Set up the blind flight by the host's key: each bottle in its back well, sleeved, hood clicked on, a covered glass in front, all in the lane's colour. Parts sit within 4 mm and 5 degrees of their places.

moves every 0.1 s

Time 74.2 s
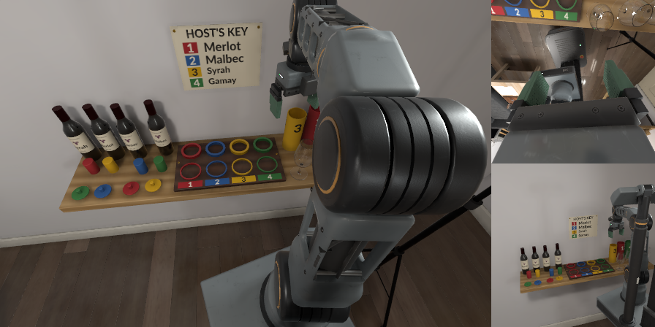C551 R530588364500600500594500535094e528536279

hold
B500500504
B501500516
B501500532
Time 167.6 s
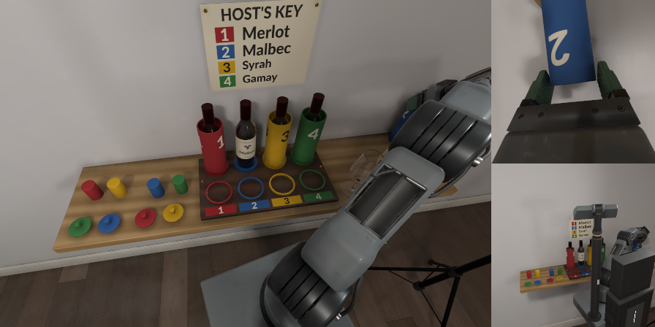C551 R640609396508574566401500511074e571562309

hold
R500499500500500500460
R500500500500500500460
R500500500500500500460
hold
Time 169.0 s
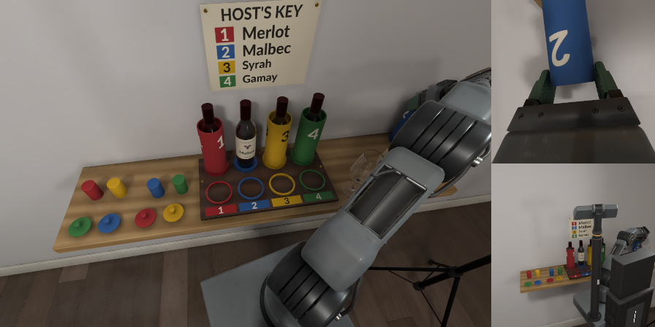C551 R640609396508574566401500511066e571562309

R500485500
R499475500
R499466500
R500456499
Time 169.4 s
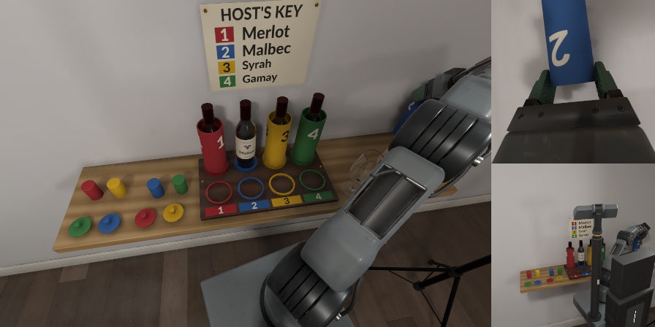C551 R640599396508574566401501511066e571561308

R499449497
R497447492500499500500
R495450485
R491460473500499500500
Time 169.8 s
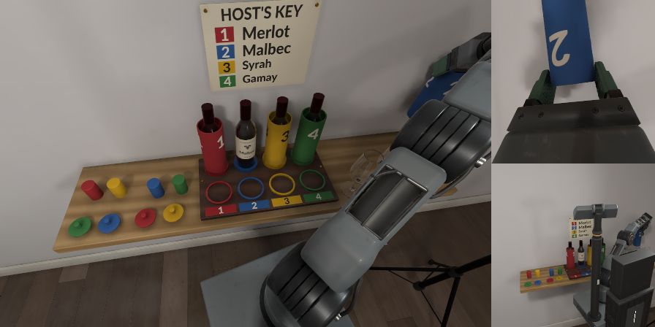C551 R638576392507575566401501511066e571560307

R485470462500498500500
R477479458500497500500
R469486460500496500500
R460488468500495500500
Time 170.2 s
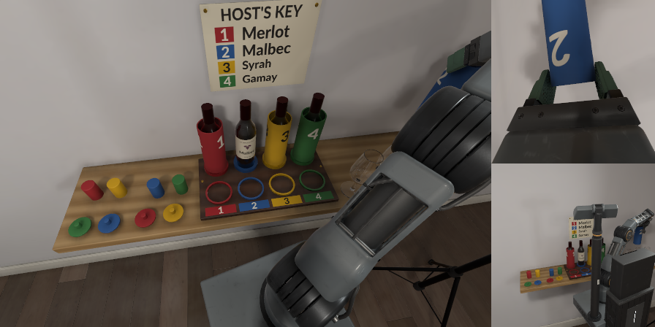C551 R628566375505574567400501507066e558546293

R453487477499494500500
R449486485499493500500
R447485490500493500500
R446485492500494501500
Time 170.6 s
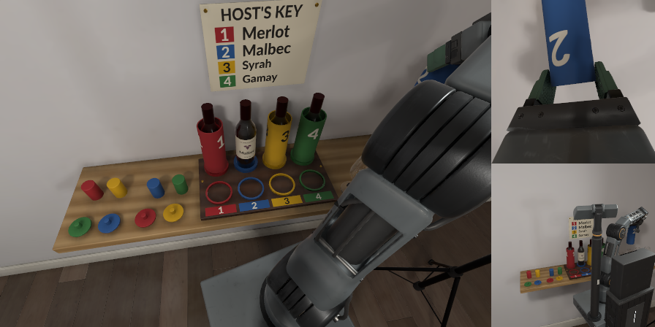C551 R606560367499574567400501497066e541538282

R447486492499494501500
R447485492499494500500
R447485493500493500500
R447485492500493501500
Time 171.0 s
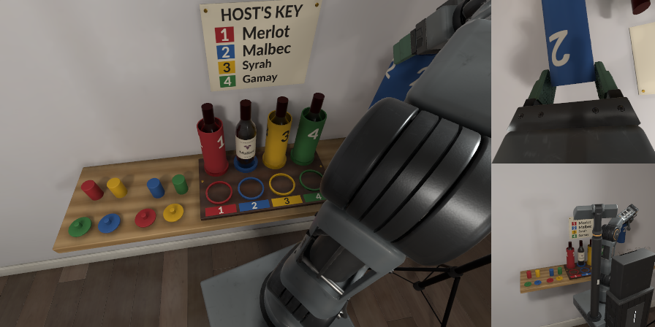C551 R583553364493575566401501488066e529536272

R447485492500494501500
R447485492500494500500
R447485493500494500500
R447485493500493500500
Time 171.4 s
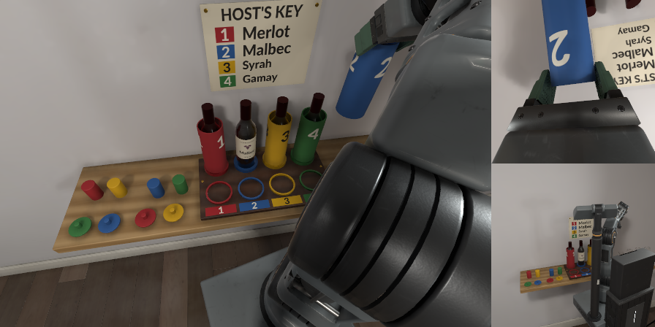C551 R560547360487575565402501480066e521537261

R447484492500493500500
R447484492500494501500
R447485492500494501500
R447485493500494500500
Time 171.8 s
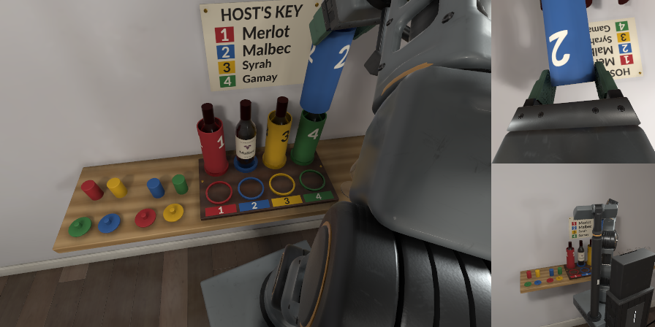C551 R536540357481575564404501471066e521539252

R447484496500494500500
R447485503500494501500
R448487511500494501500
R453491521
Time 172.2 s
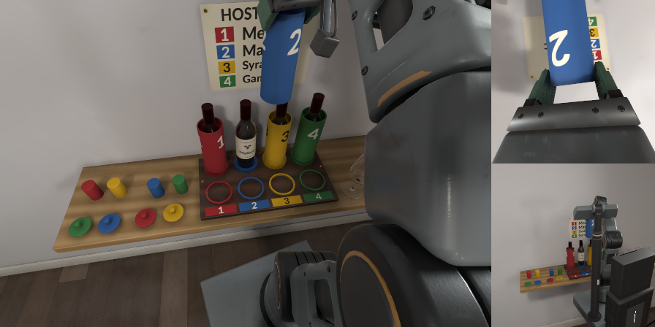C551 R513534357476575562407501463066e528538253

R461498528500497501500
R472512525
R483523516500499500500
R492523507
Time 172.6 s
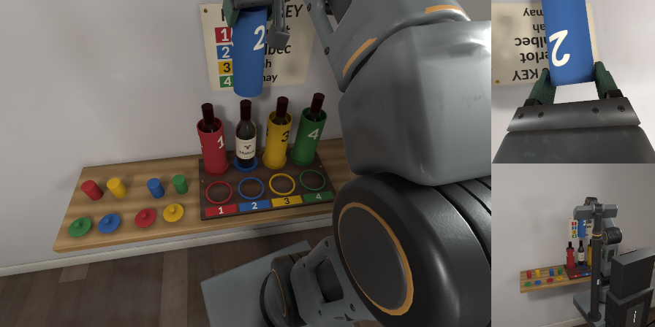C551 R501538367474575561408500460066e529537261

R497518503
R500509501
R500502500
hold
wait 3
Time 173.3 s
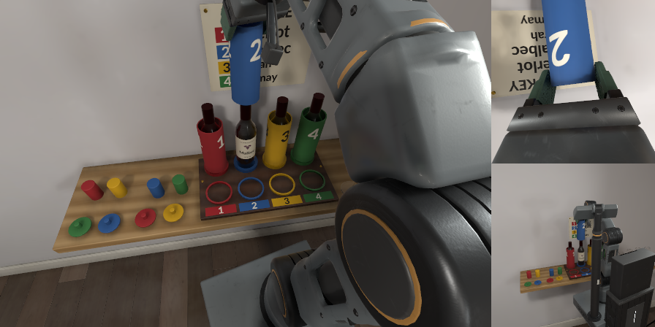C551 R500543368474575561408500460066e530537261

hold
R500506501
R501514501
R501523500
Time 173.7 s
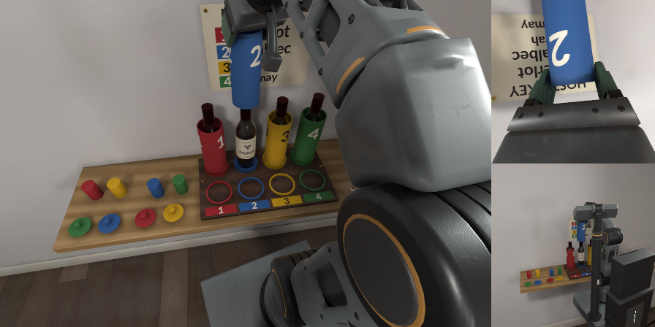C551 R500547368474575561408501460066e530537260

R500529500
R500532500
R500531500
R500526499
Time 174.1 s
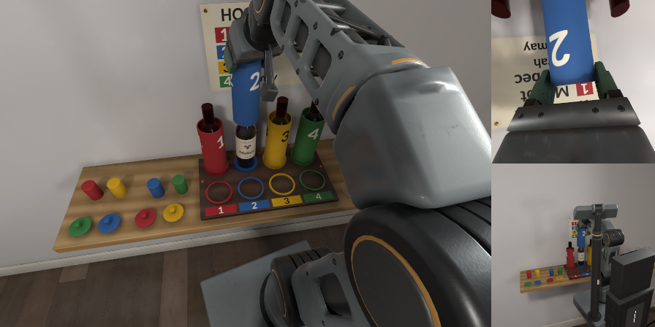C551 R500561368474575561408500460066e531537256

R500522500
R500520500
R500520500
R500522499
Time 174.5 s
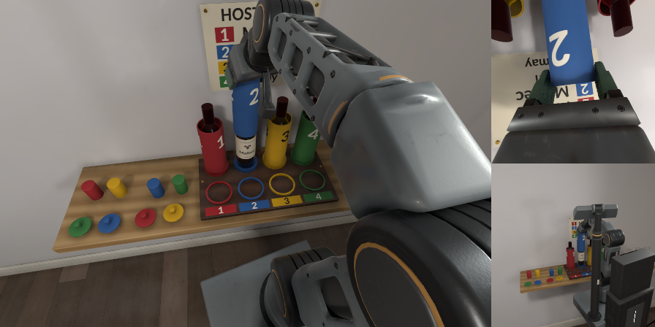C551 R500570368474575561408500460066e531538255

R500525499
R500528500
R500531500
R500533500
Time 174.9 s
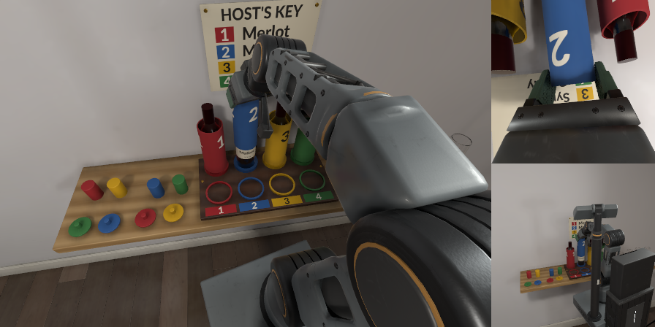C551 R500584368474575561408500460066e531538255

R501533499
R500532499
R500530500
R500525500
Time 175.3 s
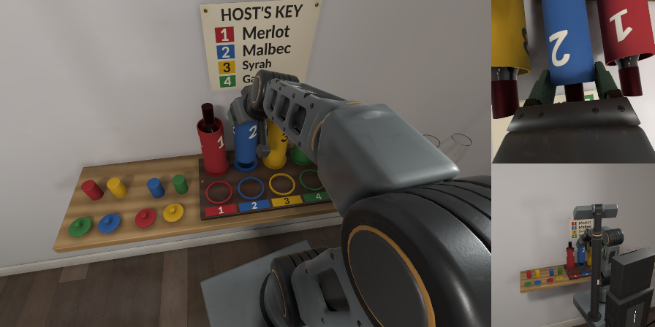C551 R500598368474575561408500460066e530537258

R501519500
R500513500
R500510500
R500506499
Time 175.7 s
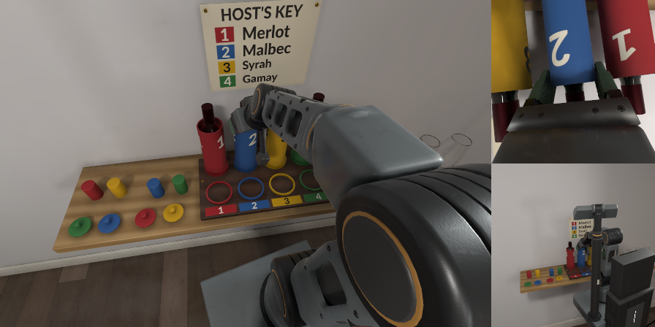C551 R500603368474575561408500460066e530537260

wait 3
R500501500499500500510
R500501500499500500509
hold
hold
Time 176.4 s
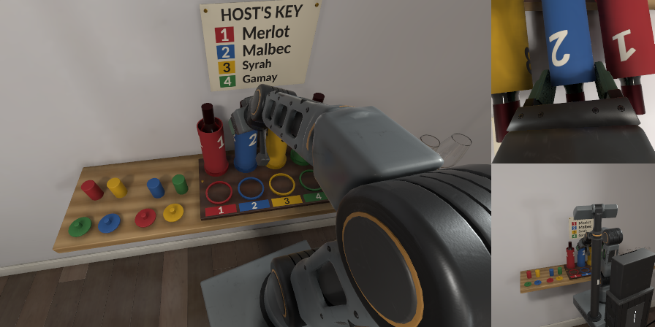C551 R500603368474575561408500460069e530537260

hold
hold
hold
hold
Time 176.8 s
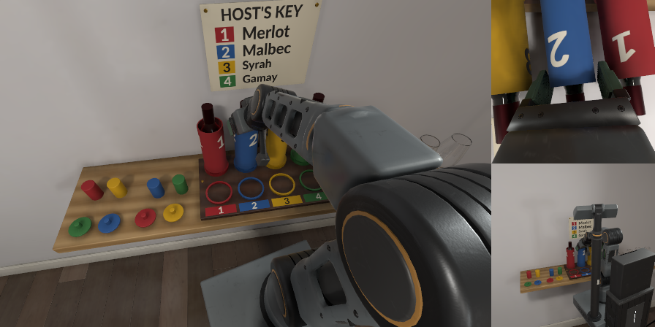C551 R500604368474575561408500460075e530537260

R500493501
R500484501
R500473500
R500463500
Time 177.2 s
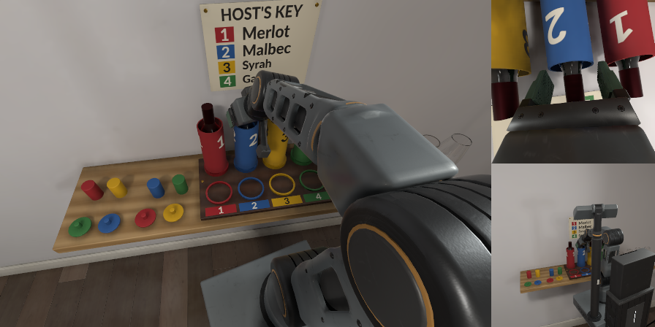C551 R500595368474575561408500460075e530537258

R499454500
R498450500
R494452499500498499500
R489459498500497497479
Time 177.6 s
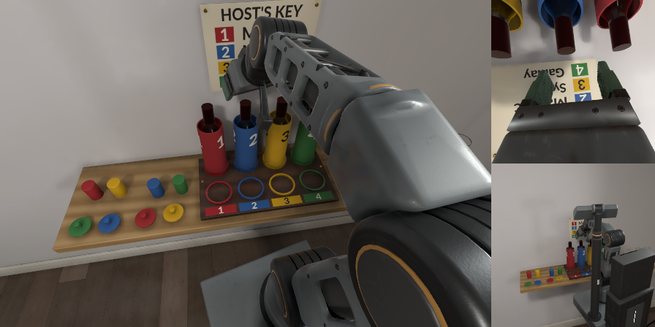C551 R498573368474575560409501459075e531538255

R482477497500495495500
R476496496500493493500
R473507494500490491500
R472511493499488490500
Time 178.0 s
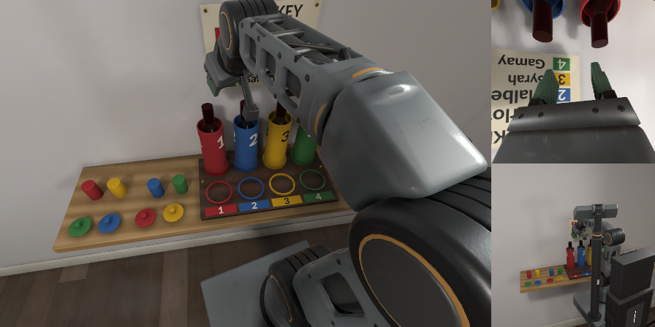C551 R488572365476579557416512448054e532537259

R474511493499486489500
R476510493499485488500
R477509493499486489500
R477509493498486490500
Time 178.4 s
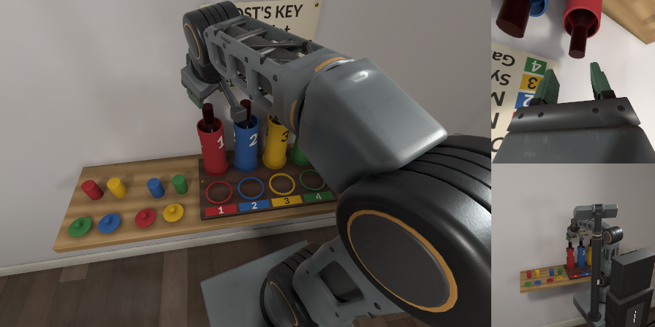C551 R477576363479584550432524431054e531536264

R478509493498485490500
R478510493498485490500
R478509493498485490500
R477509493498484490500
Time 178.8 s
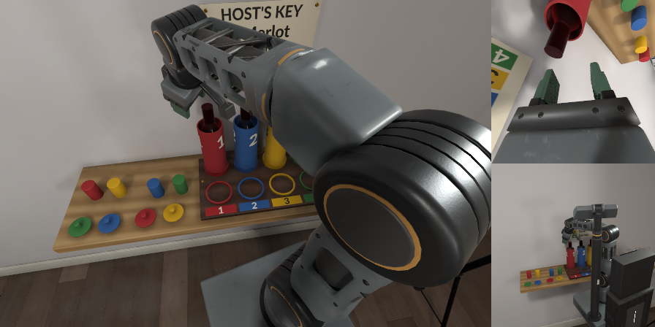C551 R467580359482588543455531416054e528536270

R478509493498484491500
R478510493498485491500
R478509494498485491500
R477509493497484492500
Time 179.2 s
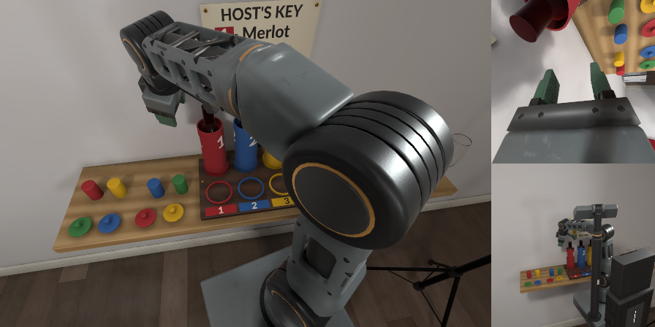C551 R457584357485592536481533408054e522536276

R478509493497484492500
R478509493497484492500
R478509493497483493500
R478509493497483494500
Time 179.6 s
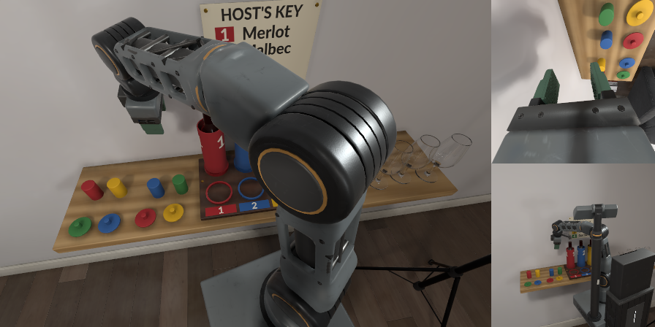C551 R447588353488595528509529405054e516538282

R478509493497484494500
R477509493496484493500
R477509493496483494500
R478509493496483495500
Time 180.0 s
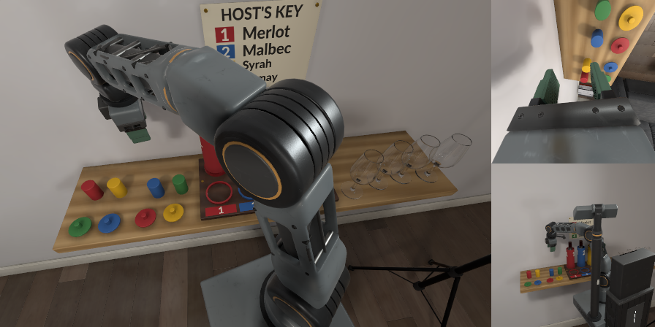C551 R437592350492598519536521409054e507540287

R478509493496483495500
R478509493496483495500
R478509493496483495500
R478509493496483496500
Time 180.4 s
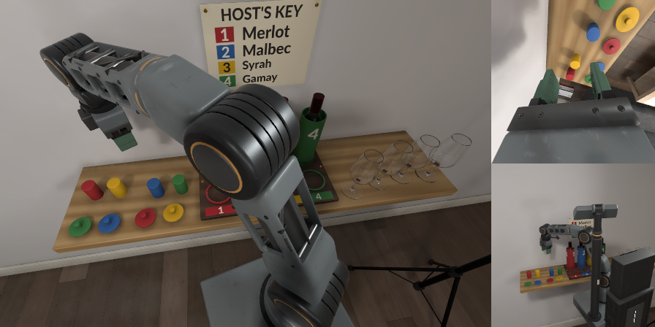C551 R427596347495599512560512421054e498544292

R478511493495483496500
R478513493495483497500
R475518493495483497500
R473524492496484497500
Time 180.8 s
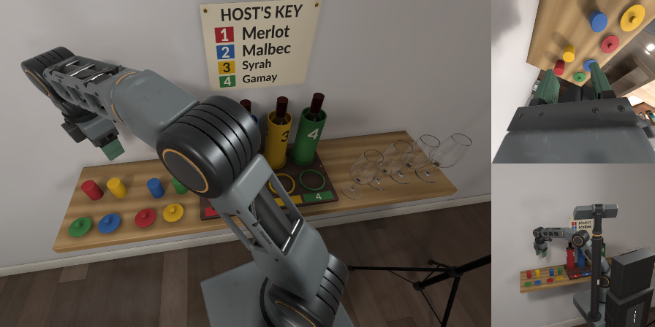C551 R416603344499600503579503439054e489551296

R473534492497487498500
R476542493497491499500
R484545495
R491543497
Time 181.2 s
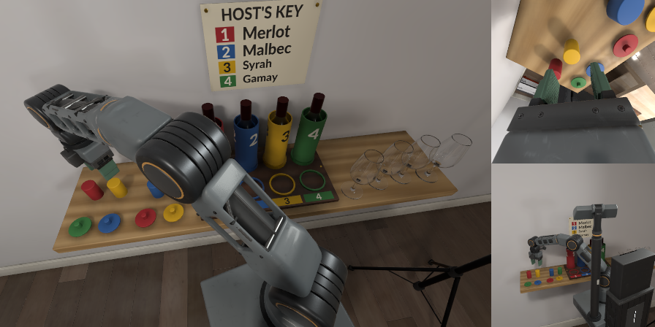C551 R407622342501600500585499448054e479559299

R497531499500500501500
R499519500
R501509500
hold
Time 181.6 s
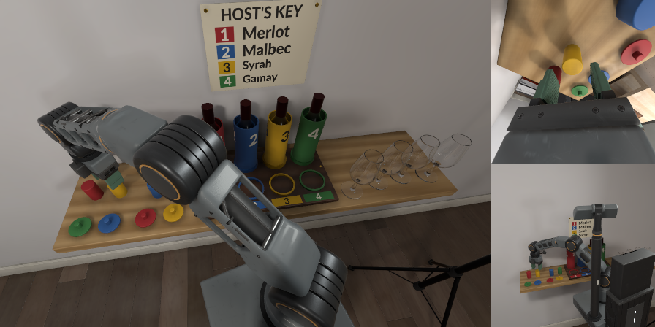C551 R406629342500600500585500448054e477561300

R500499500
hold
hold
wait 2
R500504501
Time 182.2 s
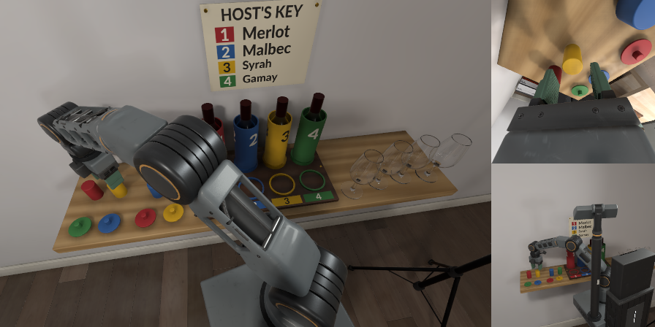C551 R406629342500600500585500448054e477561300

R500509502
R500517502
R500523501
R500523500
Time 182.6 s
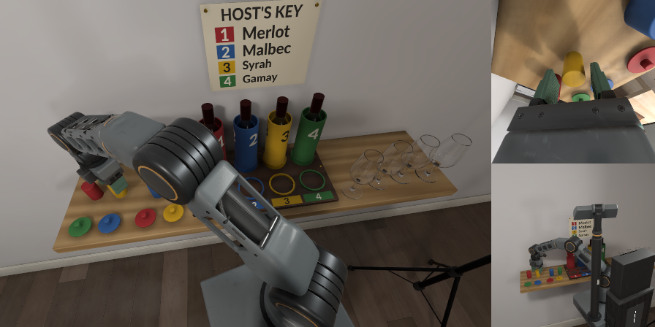C551 R406638342500600500585500448054e476563301

R501519500
R501514500
R500510500
R500506500
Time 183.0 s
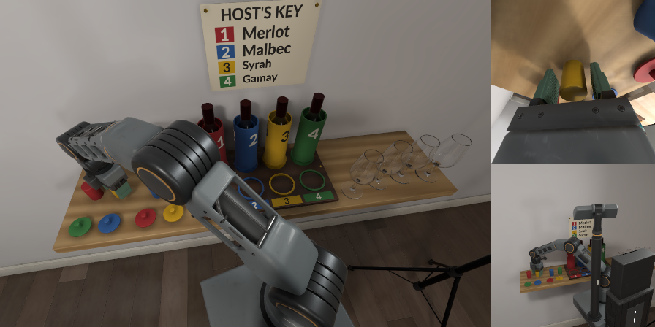C551 R406643342500600500585500448054e475565302

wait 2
R500499500500500500460
R500499500500500500460
R500500500500500500460
R500500500
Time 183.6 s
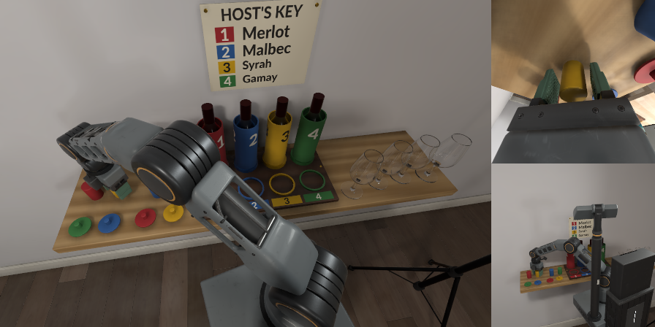C551 R406643342500600500585500448048e474565302

R500500500500500500460
R500500500500500500461
hold
hold
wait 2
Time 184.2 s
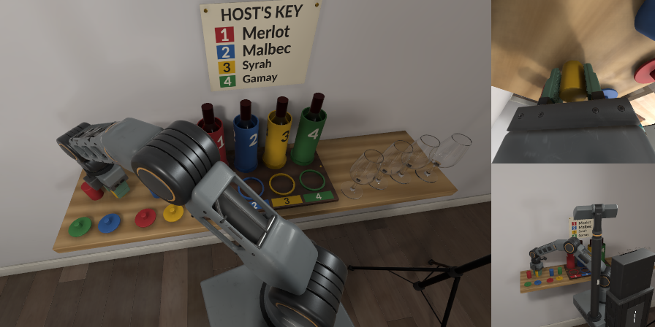C551 R406643342500600500585500448035e474565302

R500494500
R501487500
R507479500
R514474500501500500500
